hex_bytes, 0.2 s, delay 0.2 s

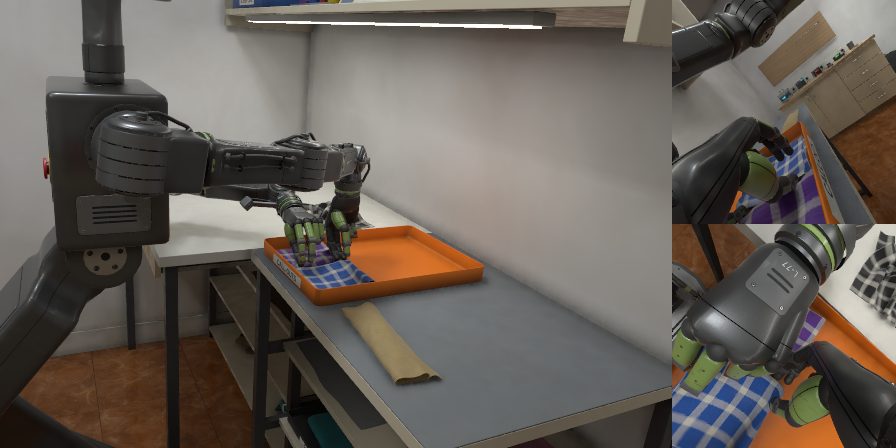R 51 473 1261, 25 83 -50, -33 56 76, 24, tips 15 27 125, 25 65 126, 5 68 126, -10 40 63, -21 40 57. L -39 476 1212, 24 81 -53, -34 58 74, 25, tips 15 -27 125, 24 -66 126, 6 -67 126, -10 -40 63, -21 -39 57. Base. Camera 1318, 2 30 95, 100 -7 0

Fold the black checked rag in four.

81680A7507808007FC9FF80080080080080080080080080080080480F80080080080F80874F77B8038029DA7FE7F280D800800800800800800800800800800800800800800800
